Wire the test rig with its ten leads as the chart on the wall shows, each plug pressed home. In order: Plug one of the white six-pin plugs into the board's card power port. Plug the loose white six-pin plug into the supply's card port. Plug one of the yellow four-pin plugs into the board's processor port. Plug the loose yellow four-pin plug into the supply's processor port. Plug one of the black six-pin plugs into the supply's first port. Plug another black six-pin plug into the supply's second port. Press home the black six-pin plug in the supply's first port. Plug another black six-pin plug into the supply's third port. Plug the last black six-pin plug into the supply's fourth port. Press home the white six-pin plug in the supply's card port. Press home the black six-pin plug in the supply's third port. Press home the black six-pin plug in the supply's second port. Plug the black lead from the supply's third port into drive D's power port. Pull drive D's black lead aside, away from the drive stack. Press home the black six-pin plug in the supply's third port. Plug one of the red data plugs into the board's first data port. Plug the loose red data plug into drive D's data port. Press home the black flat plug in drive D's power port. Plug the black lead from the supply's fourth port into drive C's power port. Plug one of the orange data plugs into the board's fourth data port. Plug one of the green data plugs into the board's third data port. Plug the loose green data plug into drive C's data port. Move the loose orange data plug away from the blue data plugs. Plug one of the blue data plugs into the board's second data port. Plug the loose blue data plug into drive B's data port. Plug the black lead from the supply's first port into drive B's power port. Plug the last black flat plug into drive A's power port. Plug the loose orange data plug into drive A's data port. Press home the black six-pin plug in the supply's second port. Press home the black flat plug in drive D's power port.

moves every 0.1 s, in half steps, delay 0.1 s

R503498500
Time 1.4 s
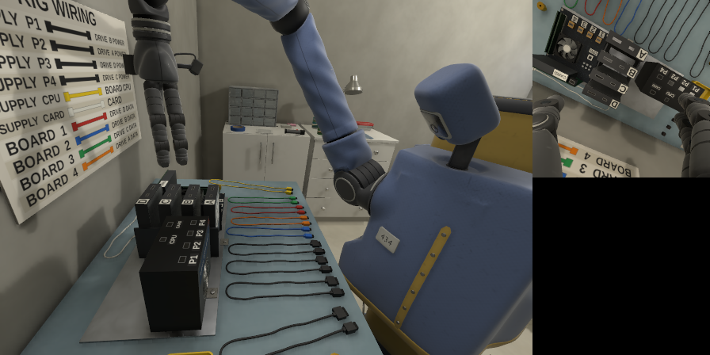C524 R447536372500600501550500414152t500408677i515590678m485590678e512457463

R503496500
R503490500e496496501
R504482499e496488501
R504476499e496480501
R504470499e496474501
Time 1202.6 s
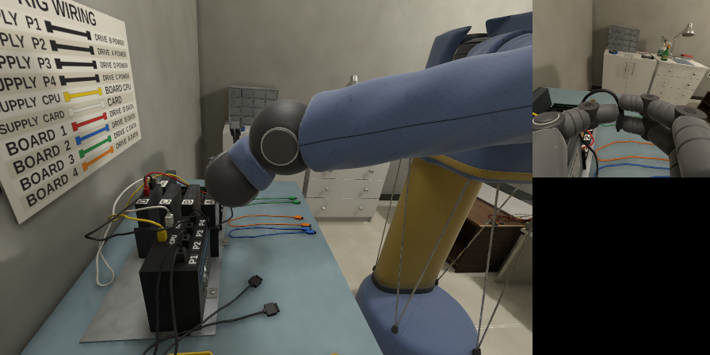C524 R487551392498526597600492504000t500486659i515506660m485511660e606486311

hold
hold
hold
hold
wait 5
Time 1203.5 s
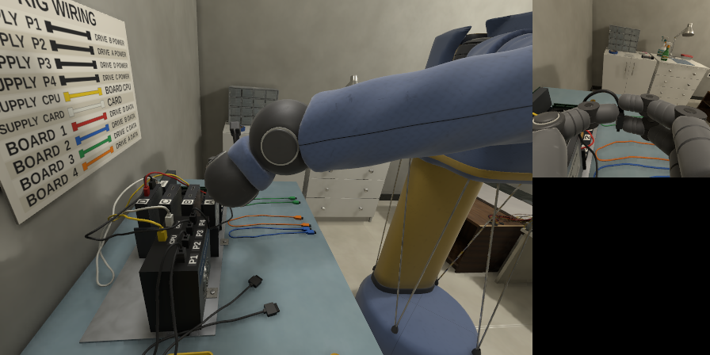C524 R487551392498526597600492504000t500486659i515506660m485511660e606486311

hold
hold
hold
hold
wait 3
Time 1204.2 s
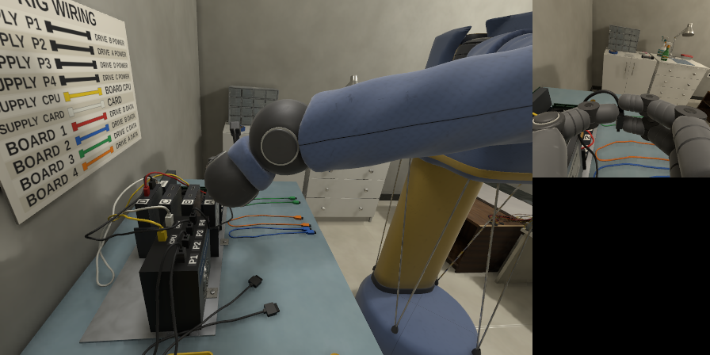C524 R487551392498526597600492504000t500486659i515506660m485511660e606486311

hold
hold
hold
hold
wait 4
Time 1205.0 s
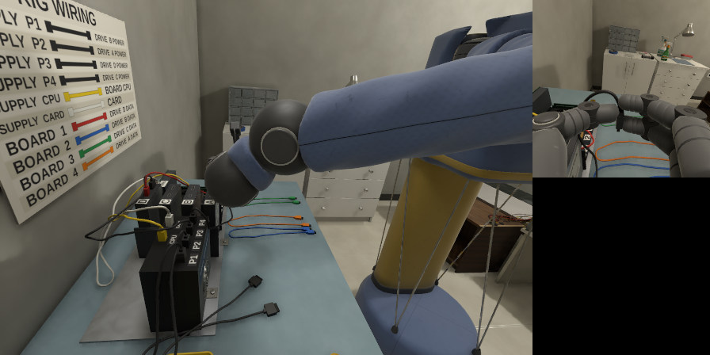C524 R487551392498526597600492504000t500486659i515506661m485511660e606486311

hold
hold
hold
hold
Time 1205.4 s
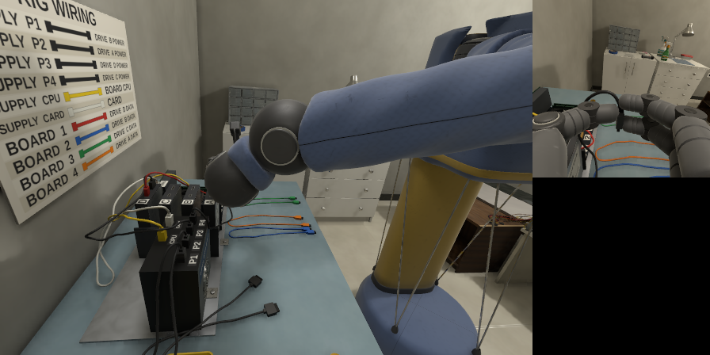C524 R487551392498526597600492504000t500486659i515506661m485511660e606486311

hold
hold
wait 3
R490498532499498493500
R477498559499496487500
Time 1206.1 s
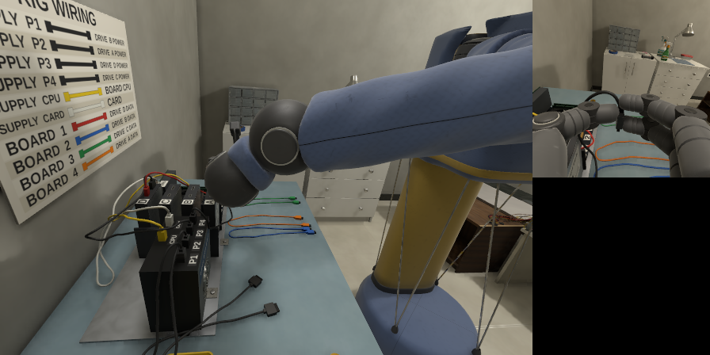C524 R487551392498526597600492504000t500486659i515506661m485511660e606486311

R461498558499496490500
R450498535499496493500
R442500515
R443504496
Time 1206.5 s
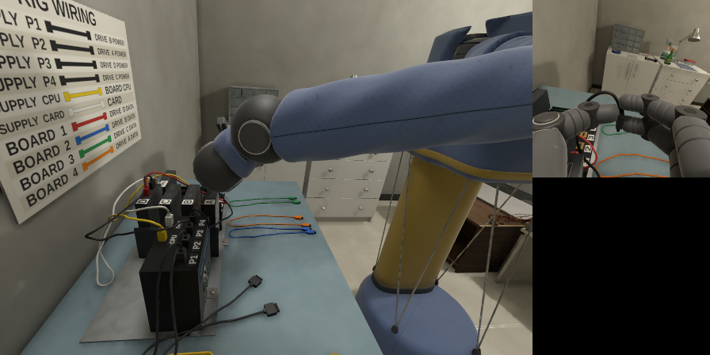C524 R478551402498526596599484507000t500486659i515506661m485511660e598490314

R458510480500500500500
R474514467
R489518460
R499522462
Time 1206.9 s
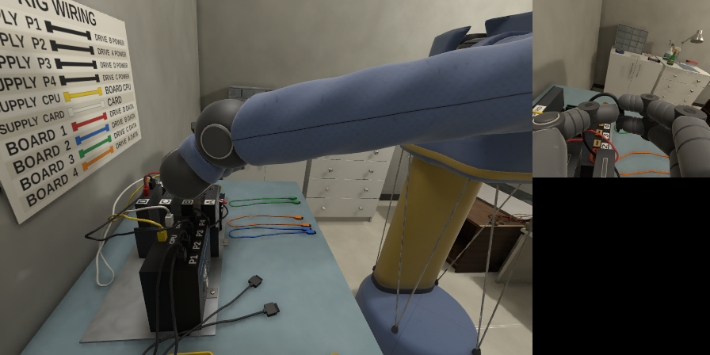C524 R468554398498526596598483506000t500486659i515505661m485511660e589490318

R503524469
R503522480
R503514492
hold
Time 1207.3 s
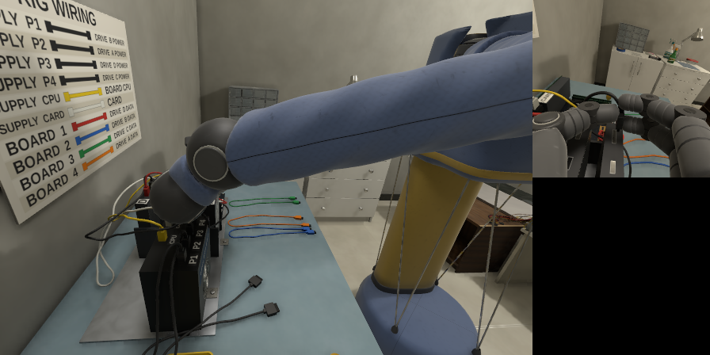C524 R468559391498526597598484507000t500486658i515505661m485511660e587490319

hold
hold
hold
R500504503503500500500
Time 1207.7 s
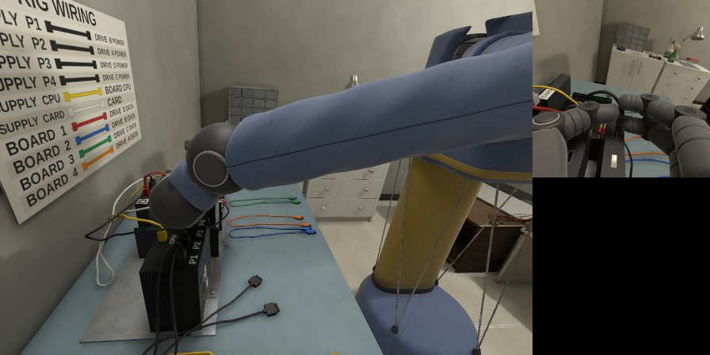C524 R468560391498526596598484507000t500486658i515505661m485511660e587490319

R500512503506498500500
R500510503506498500500
hold
hold
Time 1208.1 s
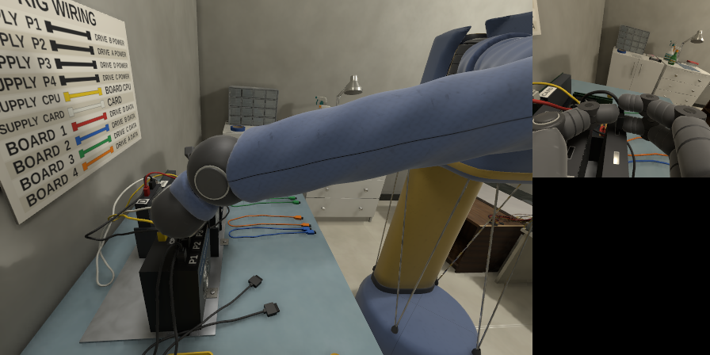C524 R468563391497523597598483507000t500486658i515505661m485511660e587494319

hold
R503498503500502497500t500506497
R503502503i500495497m500494497
Rt500507497
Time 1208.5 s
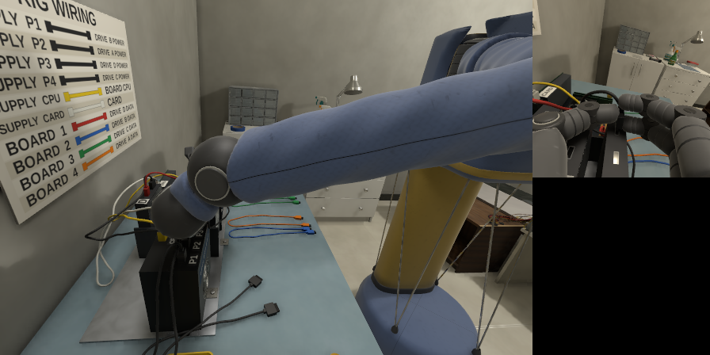C524 R468563391497524597598483507000t500486658i515505661m485511660e587494319

R501500501
R503500503t500508496i500494496m500493496
R503502506t500509495i500493496m500492496
R501502504t500510494i500491495m500491496
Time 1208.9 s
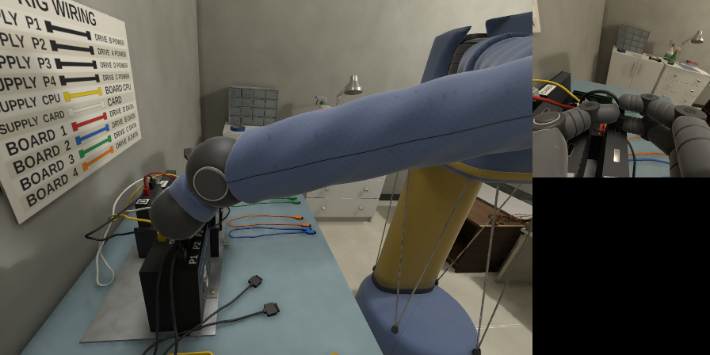C524 R468563391497524597598482507000t500487659i515506661m485510660e587494320

Rt500511493i500491494m500490495
R503502503t500512492i500490493m500489494
R503502503t500513492i500490494m500488494
hold
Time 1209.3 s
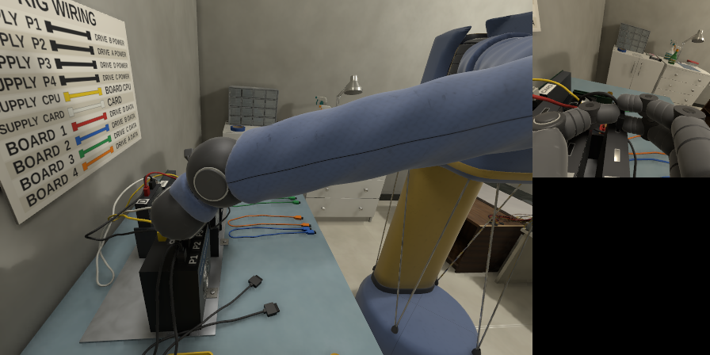C524 R468564391497524597598482507000t500487658i515504659m485510660e587494320

hold
hold
hold
hold
hold
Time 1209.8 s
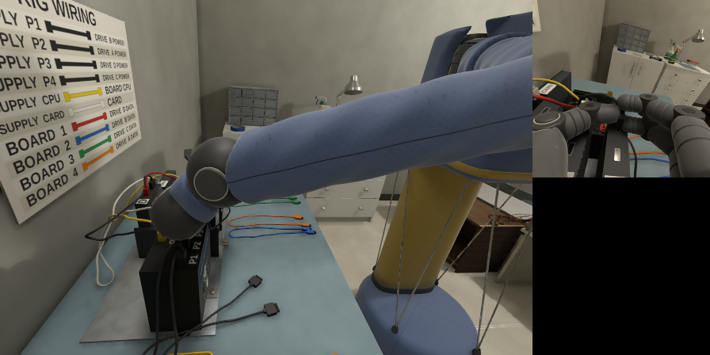C524 R468564391497525597598483507000t500487658i515504660m485511660e587494320

hold
hold
hold
hold
R503502506503494497500
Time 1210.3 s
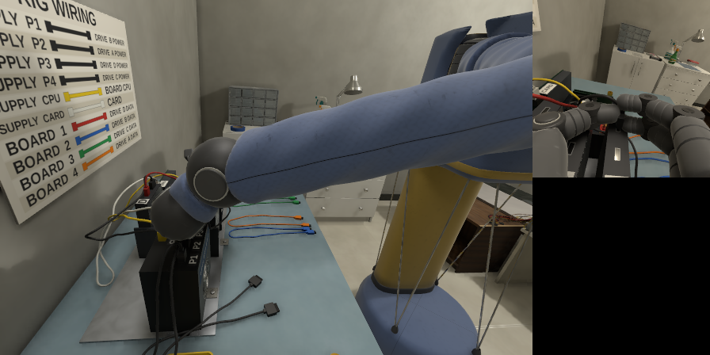C524 R468564390497525597598483507000t500487658i515503660m485510661e587494320

R504502504503488497500
R504502501503492500500
hold
R503502506
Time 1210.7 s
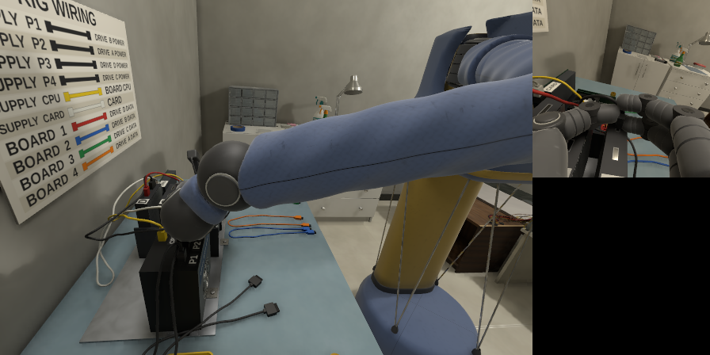C524 R467564390492524597598482512000t500487658i515503659m485510661e591497318

hold
R503504506
R501504504
hold
R504506504
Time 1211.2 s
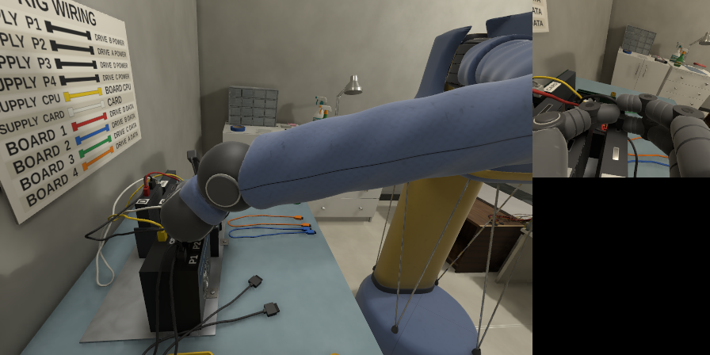C524 R467564390492524597598482513000t500487658i515503659m485511661e591497318

hold
hold
hold
R501504504497498494500
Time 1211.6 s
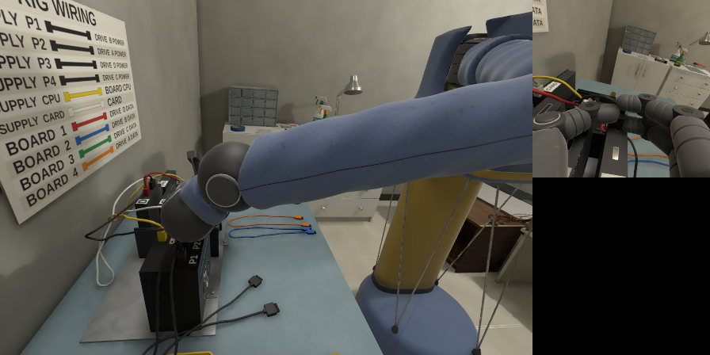C524 R468564390492524597598482512000t500487658i515503659m485510661e591497318

R500504506492498489500
hold
hold
R504506504
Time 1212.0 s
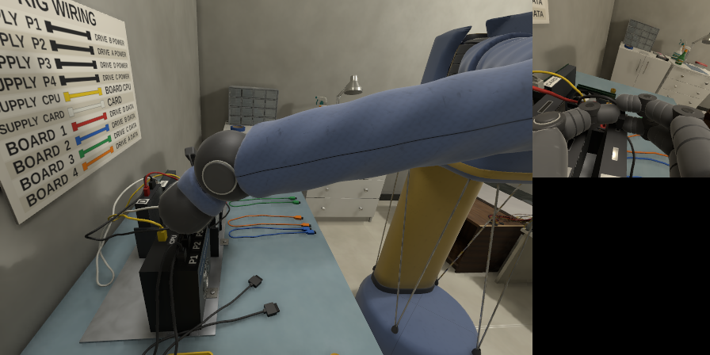C524 R467564391493529596597478514000t500487658i515502659m485511661e589494318

hold
R503506506
R501508504
hold
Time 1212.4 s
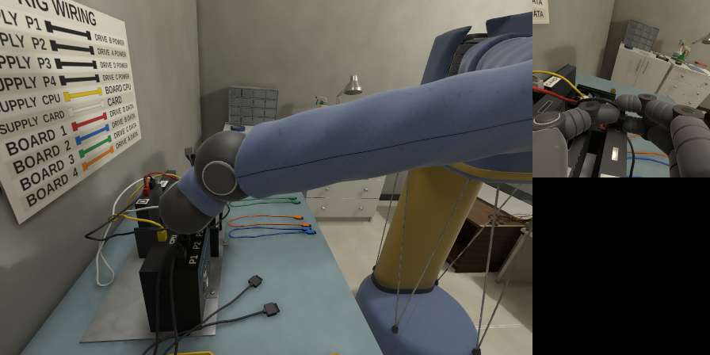C524 R467564391493528596597478514000t500487658i515503659m485511660e590494318

R504508504
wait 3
R503504506
R503502506
R503500506
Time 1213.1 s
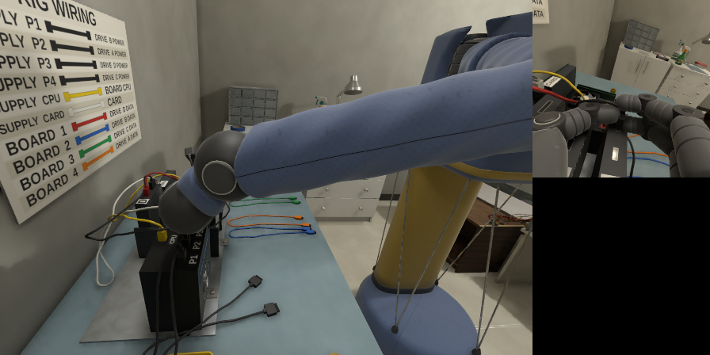C524 R467564391493528596596478514000t500488658i515502659m485511661e589494318

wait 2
Rt500510495i500494497m500490495
Rt500507496i500496498m500492496
Rt500506497i500497498m500494497
Rt500504498i500498499m500495498
Ri500499499
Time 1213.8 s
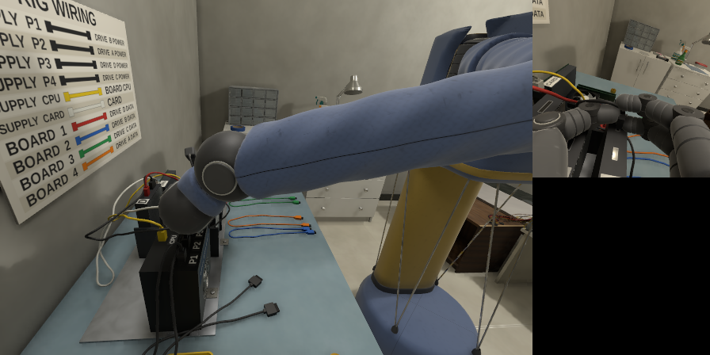C524 R467564391493528596596478514000t500487658i515503659m485511661e590494318

R501498504t500503499m500496498
Ri500499499
R501496504t500502499
Ri500499500m500497499
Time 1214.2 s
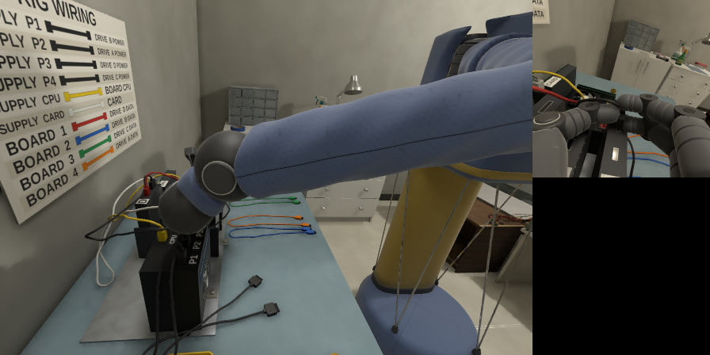C524 R467564391493528596596478514000t500487658i515505660m485511661e590494318

hold
hold
R504496504t500504498i500497498m500495498
Rt500507497i500494497m500493497
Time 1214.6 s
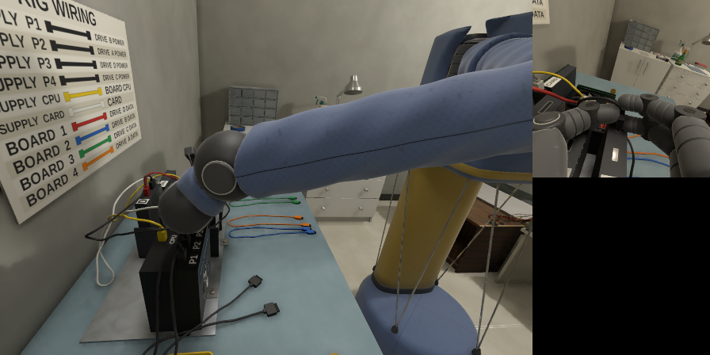C524 R467564391493528596596478514000t500487659i515505660m485511661e590494318

hold
Rt500508496i500494497m500493496
Rt500506497i500495497m500494497
hold
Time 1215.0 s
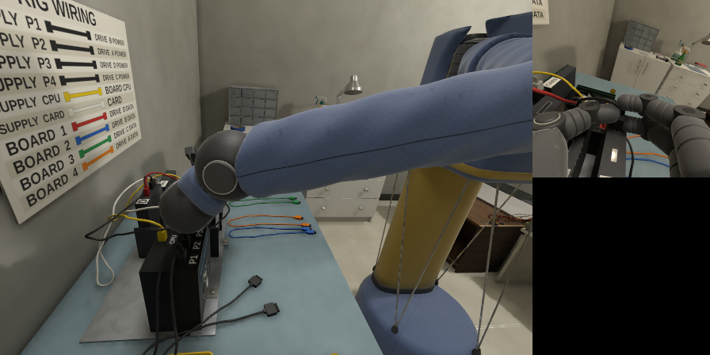C524 R467564391493528596596478514000t500487659i515504660m485510661e590494318

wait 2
R503498503499498499500
hold
Rt500508496i500495497m500492496
R501500504t500509495i500494497
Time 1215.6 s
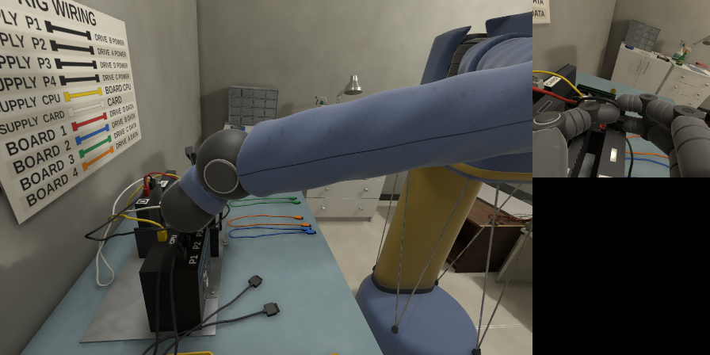C524 R467564391492529595596477515000t500487659i515504660m485510661e591494318

Rt500510494i500493496m500490495
R501502504t500511493i500492495m500489494
Rt500513493i500491495m500488494
R501504501t500513492m500488493
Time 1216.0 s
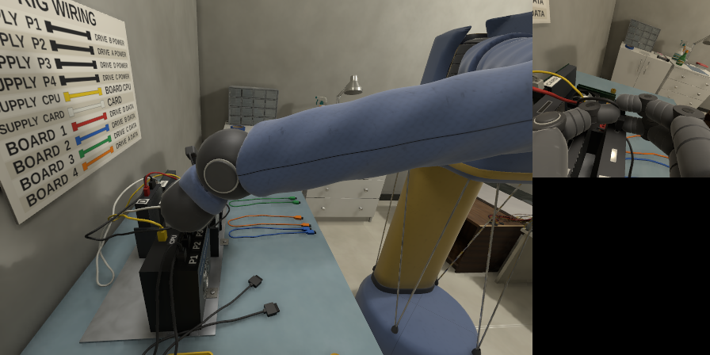C524 R467564391492529595596477515000t500487658i515503659m485511661e590494318

hold
R503504503i500492495m500487493
hold
R503504503
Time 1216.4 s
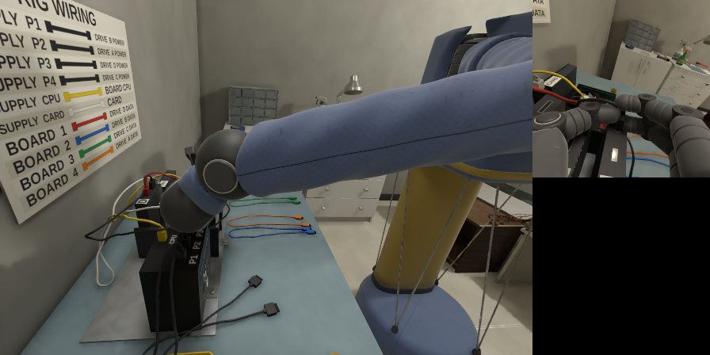C524 R467564391492529595596477515000t500488658i515502659m485511661e590494318

hold
hold
R503504503500498500500
hold
hold
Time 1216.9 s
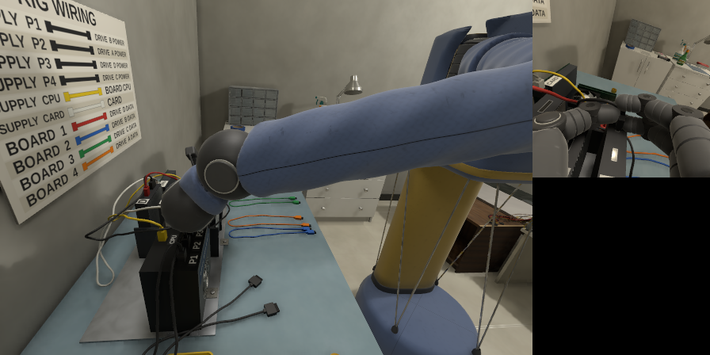C524 R467564391491529595596477516000t500488658i515502659m485511661e590494318

R503506503
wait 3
R503508503
hold
hold
R503506503t500511493i500494496m500489494
R503504503t500503497i500504499m500497497
Rt500494499i500515501m500506499
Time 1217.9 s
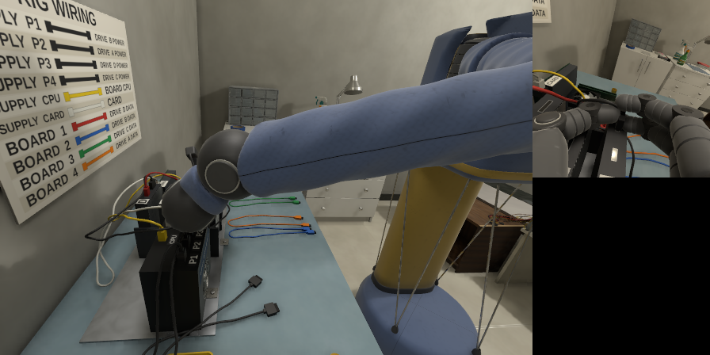C524 R467564391491529595596477516000t500488658i515502659m485511661e590494318

R503502503t500490501i500517502m500509500
R504498501t500489502i500516502m500510501
Rt500494501i500508501m500509502
R506492494i500502500m500506501
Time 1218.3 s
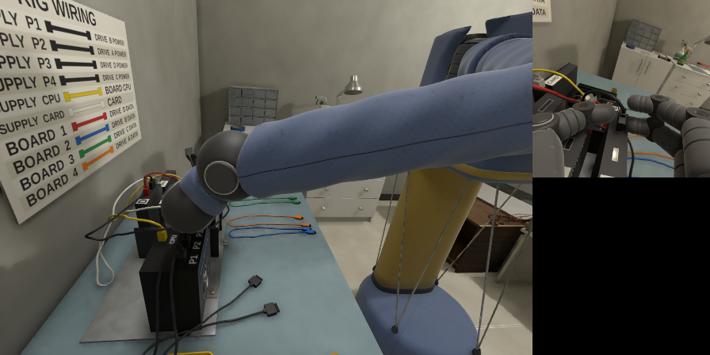C524 R467565391491529595596477516016t500479658i515519660m485518659e591494318

R503488486m500501500
R503484480m500499500
R505480479t500501500m500498500
R505468479
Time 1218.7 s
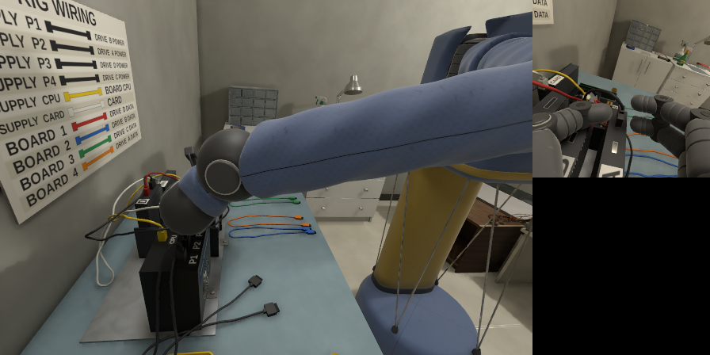C524 R467563388491529595596477516022t500477659i515521660m485522660e592493317

R505456479
R505450479
R504454482
R503470489
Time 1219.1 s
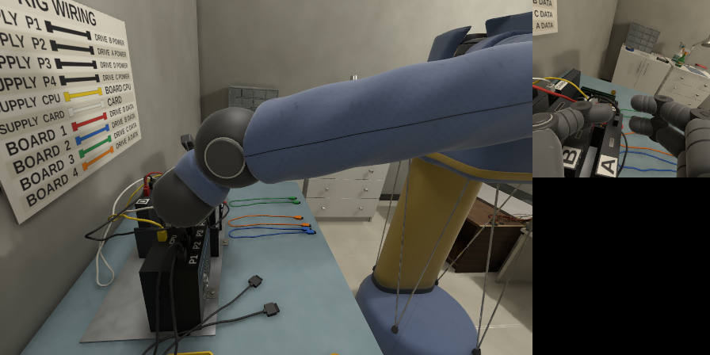C524 R468555383491529595596477516020t500478658i515521660m485521660e594488316

hold
hold
hold
hold
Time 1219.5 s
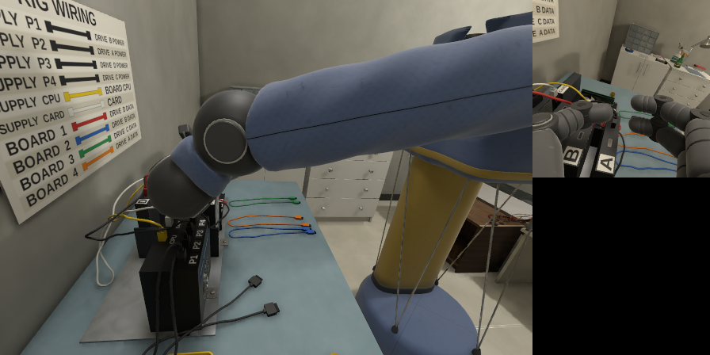C524 R468552381491529595596477516020t500478658i515521660m485521660e594486316

Rt500492508i500508507m500508507
Rt500473518i500529518m500529518
Rt500451519i500547519m500547519
Rt500445510i500553510m500553510
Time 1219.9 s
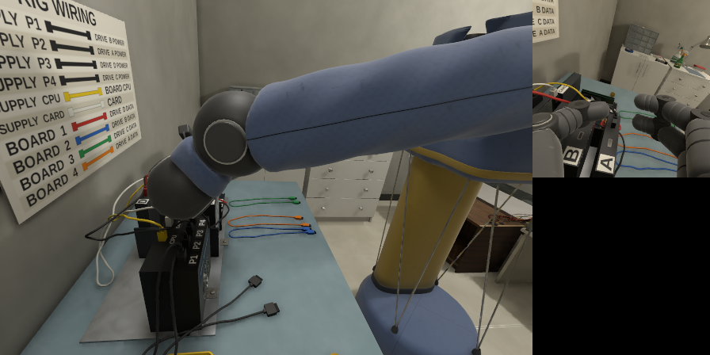C524 R468552381491529595596477516041t500468668i515531670m485532670e594486316

Rt500463501i500536501m500536501
Rt500478496i500520497m500521497
Ri500511497m500511497
Ri500507499
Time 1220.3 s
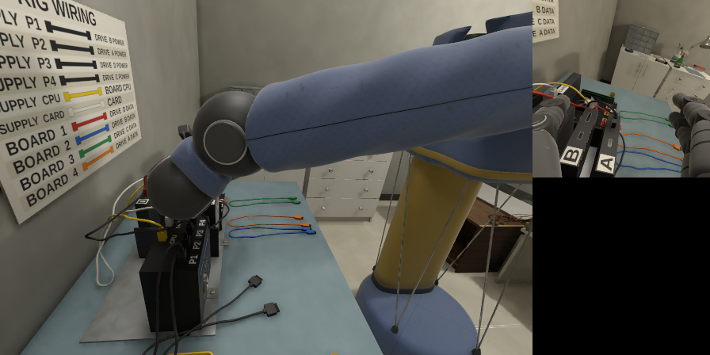C524 R468552381491529595596477516149t500413678i515584679m485584680e594486316

hold
Rt500499500m500501500
R504496504497500500500t500506500i500495500m500495500
R507490510484504498500t500513500i500487500m500487500
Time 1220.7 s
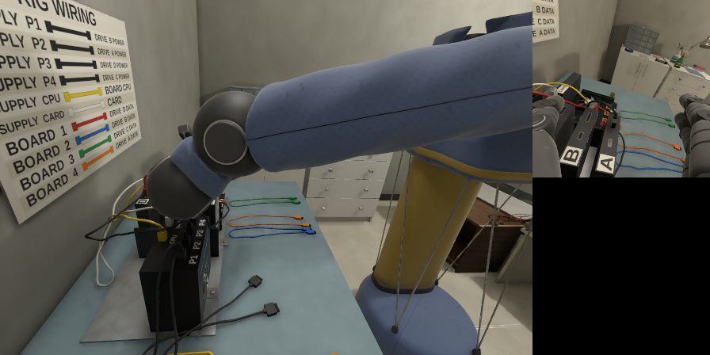C524 R468552381491529595596477516152t500408676i515591678m485591678e594486316

R511484517472510497500t500512500m500488500
R512482524466512497500t500509500i500490499m500489500
R515482524463512497500t500506500i500490500m500489500
R515484521463512497500t500506500i500489500m500489500
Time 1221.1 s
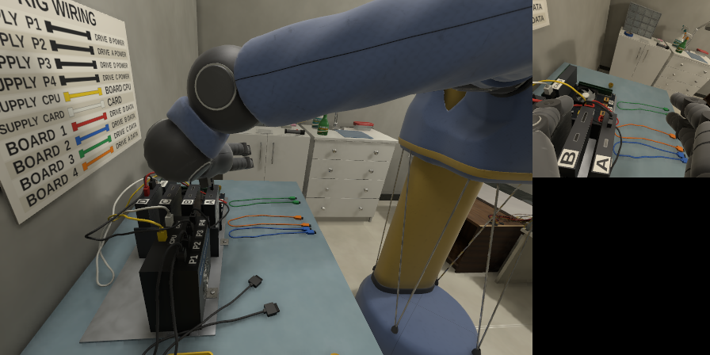C524 R470550384497545589597478514132t500422677i515577678m485576678e590469319

R514484520463514497500t500506500i500489500m500489500
R512484521465514498500t500507500i500489500m500489500
R514482526465514498500t500507500i500489500m500489500
R514482523463512497500t500508500i500489500m500489500
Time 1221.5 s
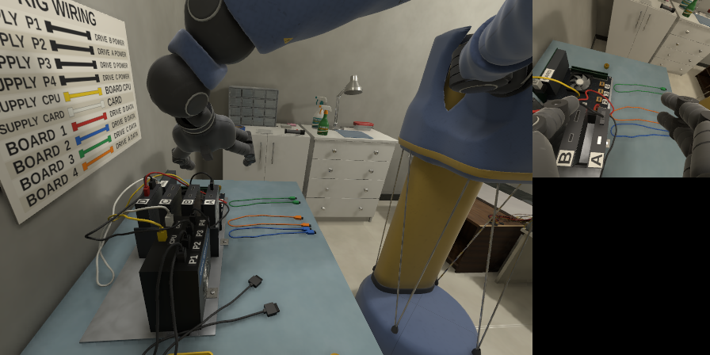C524 R473548388506567574597480510110t500430677i515563678m485562678e582444328

R514484523463512497500t500508500i500489500m500488500
R515484524465512498500t500509500i500488500m500488500
R515484524463514500500t500509500i500488500m500488500
R514484523463514500500t500509500i500488500m500488500
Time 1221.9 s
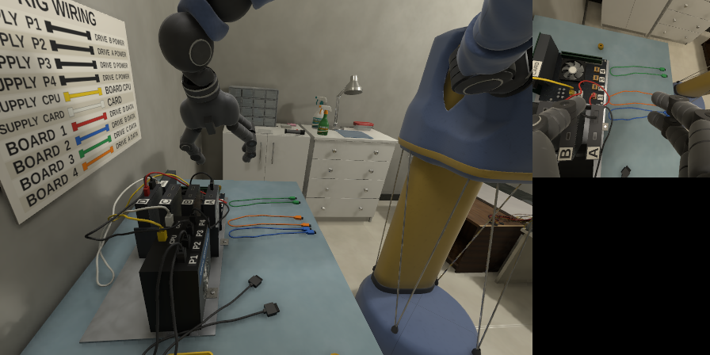C524 R476546392513584553598481507086t500440677i515550678m485548678e575423343

R511486523466514500500t500509500i500488500m500488500
R511488520466514500500t500511500i500488500m500488500
R510488519465516501500t500512500i500487500m500487500
R510490516465518501500t500512500i500489500m500494500
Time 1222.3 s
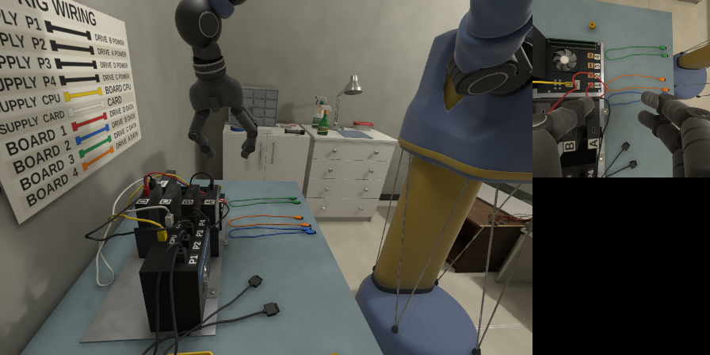C524 R478544395517594528598482502060t500452677i515535678m485534678e568406362

R504492513467520501500t500513500i500494500m500494500
R499496504470522501500t500513500i500496500
R494502494473524504500t500505500m500498500
R483508480479528504500t500505498i500494498m500494498
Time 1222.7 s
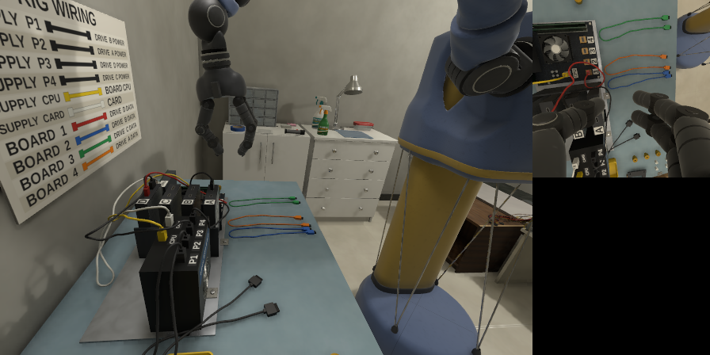C524 R478543396518598502598482491035t500468677i515525678m485525678e562395383

R474512464486532503500t500504500i500499500m500499500e460514550
R467518457491534503500t500507499i500496499m500496499e462530521
R464520454494534503500t500512497i500492498m500492498e464532512
R465518456494534503500t500501500i500502500m500502500
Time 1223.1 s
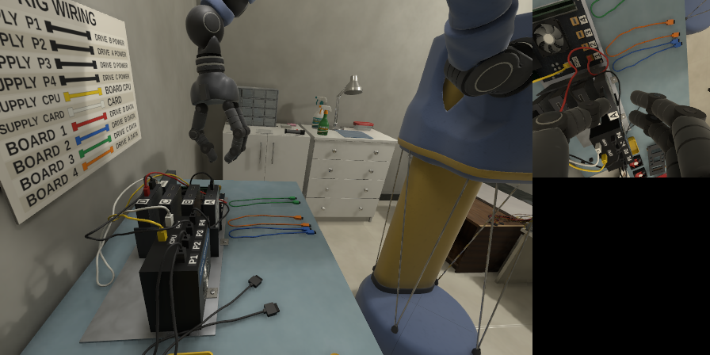C524 R473546389514598487594483471025t500474676i515521678m485522678e556395393

R468516459494532503500m500504501e469530511
R483508477496520501500e479526498
R496500493e486518497
Re489512503
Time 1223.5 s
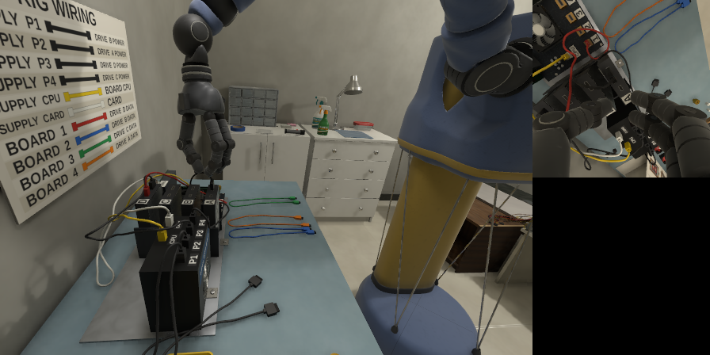C524 R466551381510598482586482452024t500476676i515522678m485522678e552399394

hold
R503500503t500502500i500498500m500498500
R501516504501500501500t500504499i500497499m500496499
R501532504t500502500i500498500m500498500
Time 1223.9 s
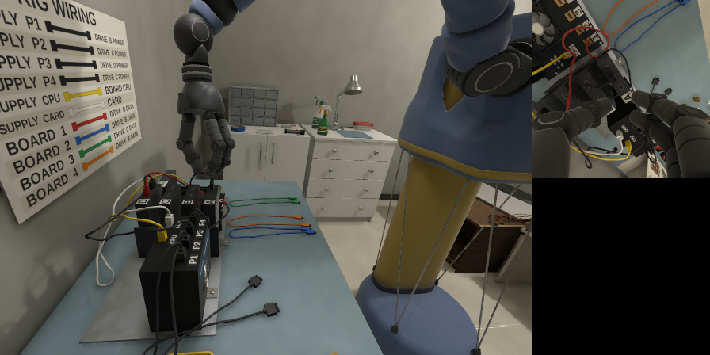C524 R466550380510598481586482452024t500476676i515523678m485523678e552399394

R504538504t500505498i500496499m500496499
R504534507t500499501i500500501m500501501
R504522513
R503508517
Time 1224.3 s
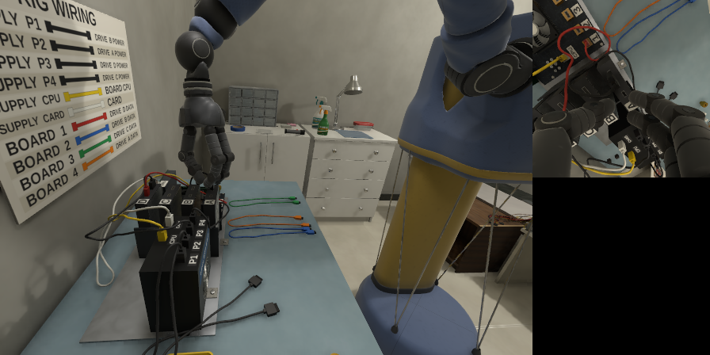C524 R466558381510598482586483452017t500480675i515520677m485519677e549403392

R503500520501500501500
R504498521
R503498520
R501498518
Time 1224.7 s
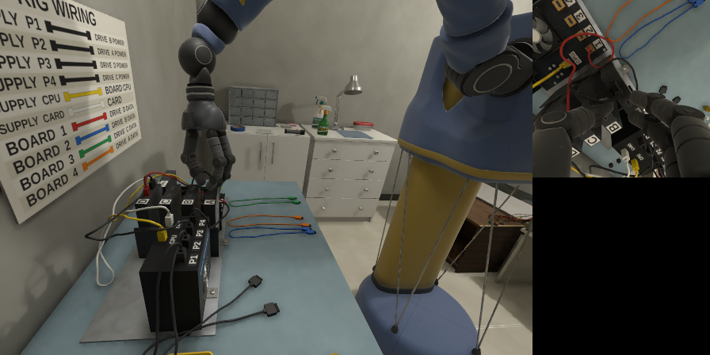C524 R466560385509598483586484452021t500478677i515521678m485521678e549404392

R501498513
R503498506
hold
hold
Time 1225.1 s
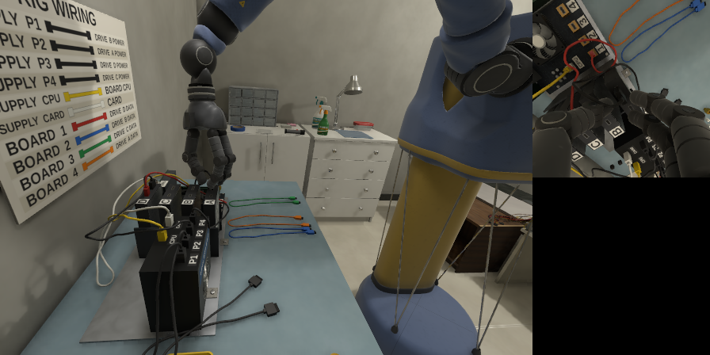C524 R466560387509598483586484452021t500478677i515521678m485521678e548404393

R503496506
R503498509
hold
hold
R503496503
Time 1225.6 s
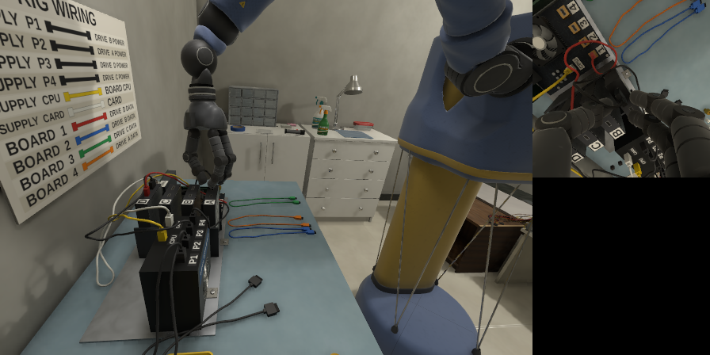C524 R466561388509598483586484452021t500478677i515521678m485521678e548404393

hold
Rt500504500i500496500m500495500
Rt500505500i500495500m500494500
Rt500505500i500495500m500494500
Rt500505500i500495500m500494500
Rt500505500i500495500m500494500
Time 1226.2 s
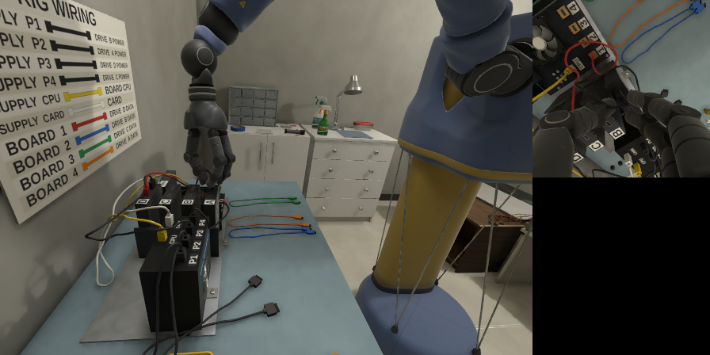C524 R466561388509598483586484452012t500482677i515517678m485516678e548404393

Rt500505500i500498500m500494500
Rt500506500i500500499m500494500
Rt500506500m500494500
Rt500506500m500494500
